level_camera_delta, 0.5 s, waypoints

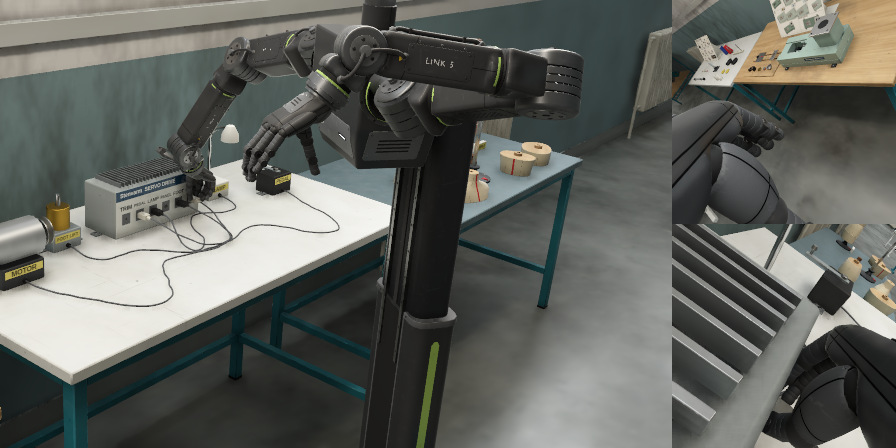R -307 873 2300, -15 98 13, 54 -3 84, 16, tips 13 26 105, 18 54 106, 3 54 106, -11 47 103, -23 48 92. L -39 410 1214, 0 100 0, 94 0 35, 81, tips 13 10 103, 18 -89 104, 3 -90 105, -11 -90 102, -24 -88 86. Base. Camera 936, 3 37 93, 100 -9 0

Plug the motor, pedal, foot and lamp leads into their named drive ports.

R574450462496503496517t500490500i500508500m500509499r501514499l500515500 L501500500500500500500
